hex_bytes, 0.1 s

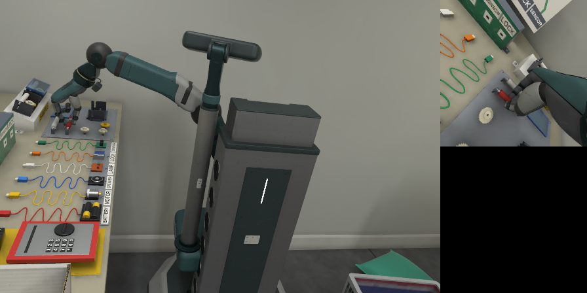R -403 476 1066, 9 99 13, -97 12 -21, 1, tips 15 35 124, 16 58 126, 7 44 66. Base. Camera 1290, 7 41 91, 99 -16 0

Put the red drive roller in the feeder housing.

7FA7A1796800800800FFF800800800800800800800800800800800800
